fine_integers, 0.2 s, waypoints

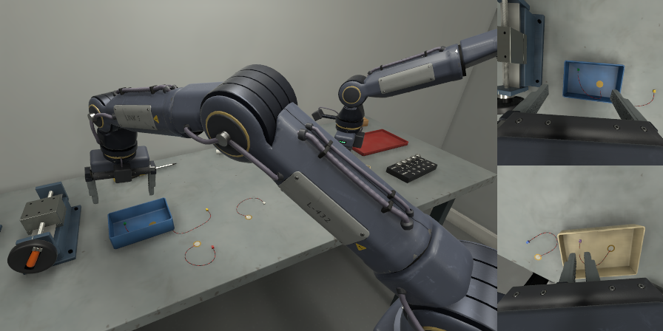R 521 31 92, 1 1 -100, 70 -72 0, 14. L 554 615 128, 20 17 -97, 11 -98 -15, 110. Camera -35 505 521, 80 -28 -53, -33 -94 -2
52116,3135,9193,-29080,-11802,-109,1376,55449,61546,12787,-29628,-1427,-3151,11000

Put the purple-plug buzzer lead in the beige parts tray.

49971,2086,11933,-29085,-11805,-93,5375,55425,61526,12813,-29630,-1432,-3145,11000
